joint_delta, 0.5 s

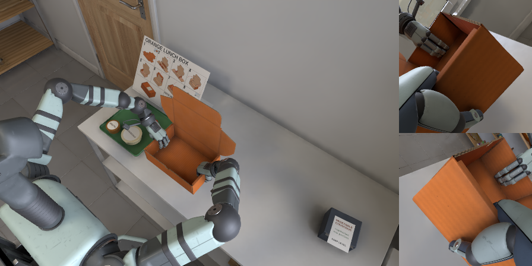R joints 116 31 38 87 16 -41 -109, 515 -140 112, 0 -3 -100, -5 100 -3, 3, tips 14 33 104, 18 48 105, 3 48 104, -11 48 102. L joints 114 31 36 88 3 -41 -100, 514 110 114, -1 -11 -99, 1 99 -11, 5, tips 13 -29 104, 17 -47 106, 3 -48 105, -10 -48 102. Torso joints 681. Base. Camera 112 -450 1166, 44 37 -82, 64 -77 0

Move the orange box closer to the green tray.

R389483479427439524465497t504537476i497474485m501493496r501494497 L382455497422450533478495t500490497i500508497m500502499r500501500 B500500500
